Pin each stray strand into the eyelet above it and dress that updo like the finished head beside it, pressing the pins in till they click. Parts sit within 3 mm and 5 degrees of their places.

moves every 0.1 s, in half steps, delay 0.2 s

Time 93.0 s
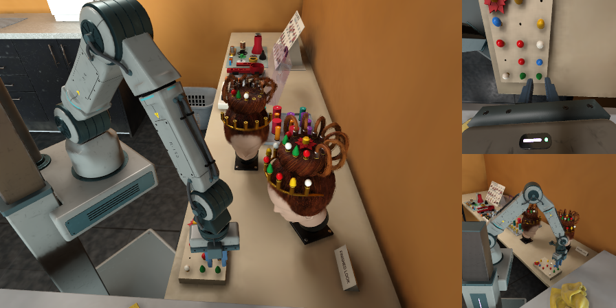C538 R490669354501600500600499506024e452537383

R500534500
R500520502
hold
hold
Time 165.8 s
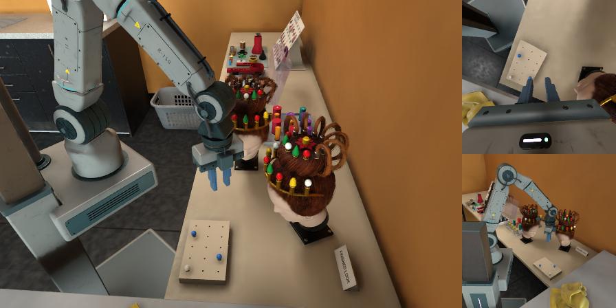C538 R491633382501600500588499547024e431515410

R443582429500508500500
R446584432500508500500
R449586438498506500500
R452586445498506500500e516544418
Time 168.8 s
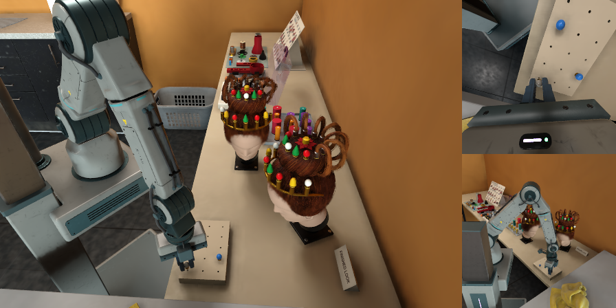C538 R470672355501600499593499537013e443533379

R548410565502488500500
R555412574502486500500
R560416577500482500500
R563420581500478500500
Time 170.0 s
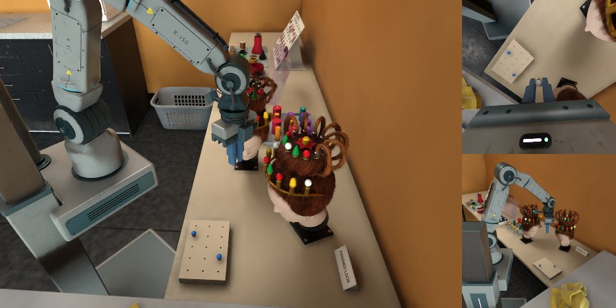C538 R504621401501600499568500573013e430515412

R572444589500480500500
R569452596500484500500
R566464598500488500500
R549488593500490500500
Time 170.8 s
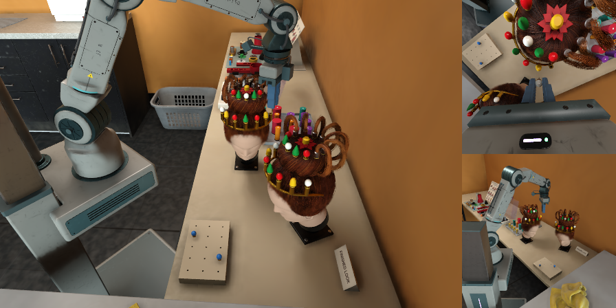C538 R529604439500600499547501588013e447522420

R498504511502500500500
hold
hold
R502508500
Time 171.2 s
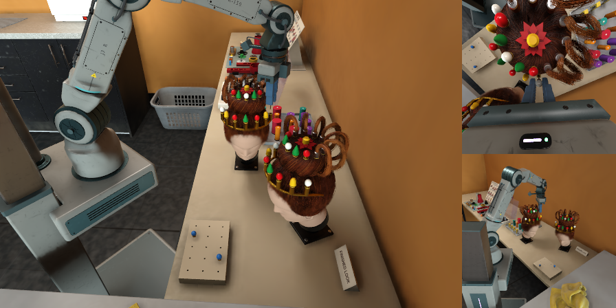C538 R529606447501600500547500588013e448523423

R502516500
R502526500
R500532500
R500534500
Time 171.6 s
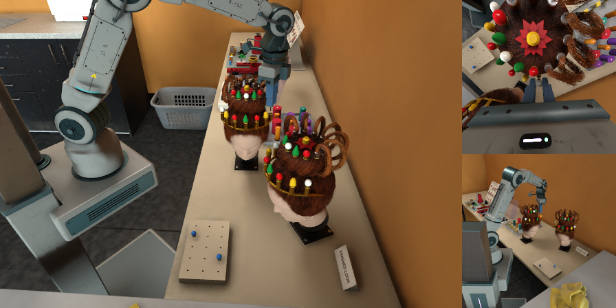C538 R529608447501600500547500588013e449523423

R500532500
R500522500
hold
hold
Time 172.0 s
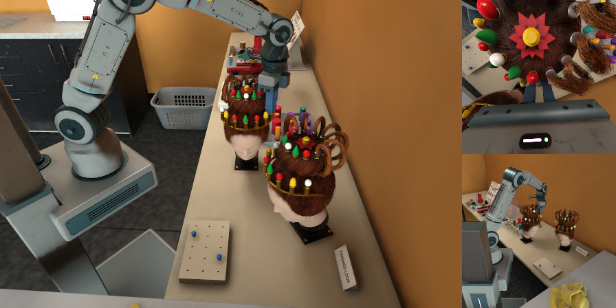C538 R529613447501600500547499588014e451524423

R500506500
R500500500498500500510
R500500500498500500508
R500498500500500500500
hold
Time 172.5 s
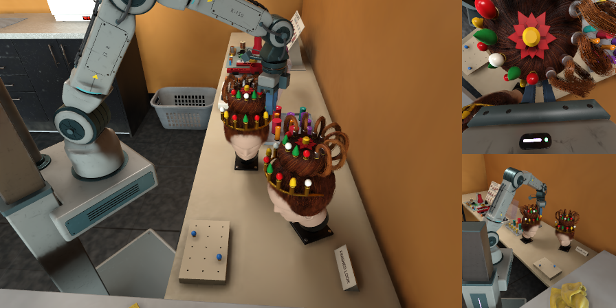C538 R529613447501600500547500588024e450524423

hold
hold
R500480500
R500458498500502500510
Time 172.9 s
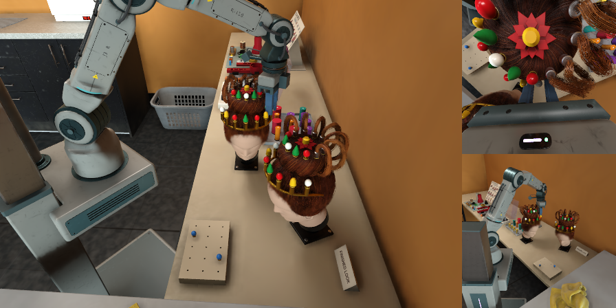C538 R529613447501600500547500588021e450524423

R496438489500508500500
R490428477500518500517
R469426463500532500500
R446430457500544500514
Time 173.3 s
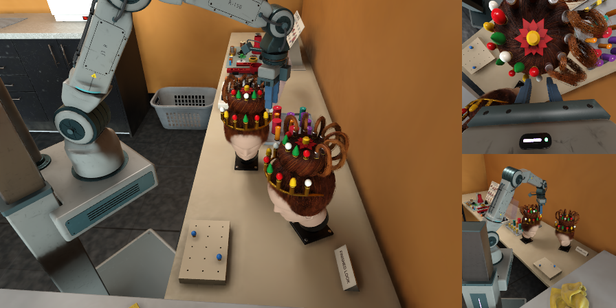C538 R529606446501600500549500587031e448522423

R427438468500556500500
R422448483500564500500
R422458497500568502500
R425464503500568502500
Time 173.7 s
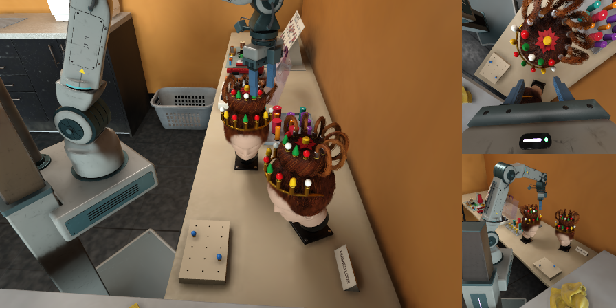C538 R518591438502600500573499568060e434515422

R426468509500568502500
R425470513500568502500
R416470521500570500500
R409470524498568500500
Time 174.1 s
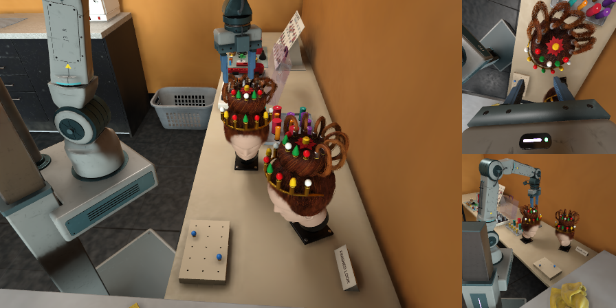C538 R502583438501600500597499524060e416510425

R401470525500558502500
R401474523500546502500
R418484516500532502500e420504516
R443494508500520502500
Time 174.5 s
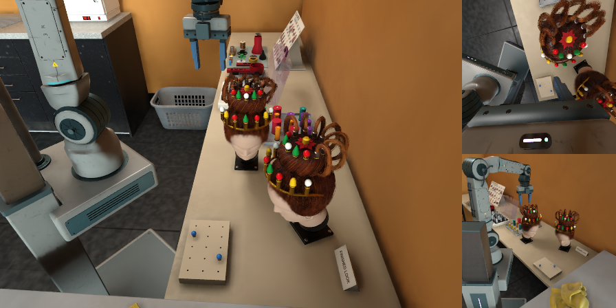C538 R480576443501600500596499472060e391509427

R474500500
R492500499
R500500500500500500500
hold
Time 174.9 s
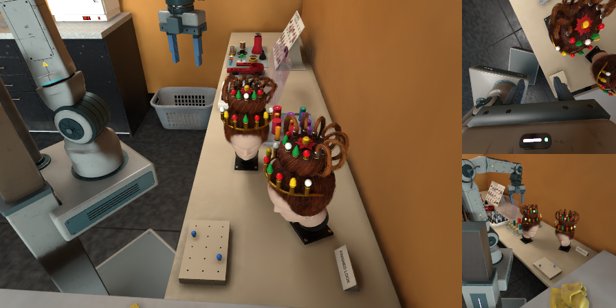C538 R470575445501600500591499460060e384509429

hold
hold
hold
hold
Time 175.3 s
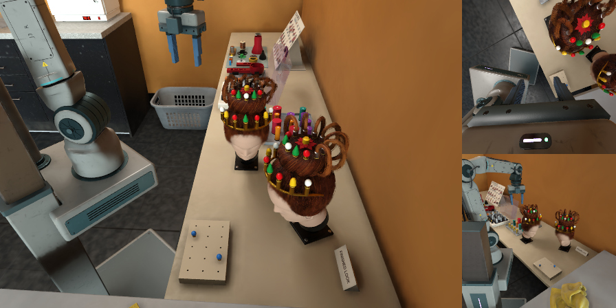C538 R469575445501600500591499459060e383509429

hold
hold
hold
hold
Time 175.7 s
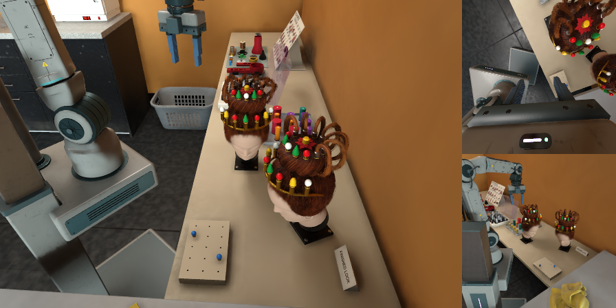C538 R470575445501600500591499460060e384509429

hold
hold
hold
hold
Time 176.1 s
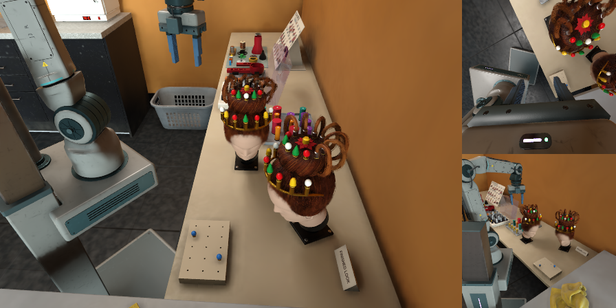C538 R470575445501600500591499460060e384509429

done
